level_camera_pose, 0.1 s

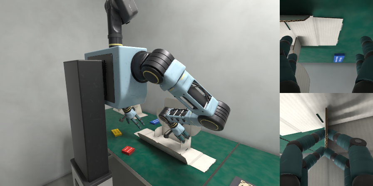R 270 449 809, 57 80 20, -34 0 94, 0, tips 18 -6 129, 19 6 130, -19 1 126, -19 -8 130. L -36 413 979, 38 86 33, -66 0 75, 112, tips 19 66 131, 19 -66 131, -19 -66 131, -19 66 131. Base. Camera 1337, 0 19 98, 100 2 0
R567612452557580520466500594000t500500500i500500500m500500500r500500500 L491603495538586533434500575112t500500500i500500500m500500500r500500500 B500500500

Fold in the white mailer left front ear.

R568615452554582518466501594000t500521486i500466474m500473482r500535475 L485606492544582538434500575112
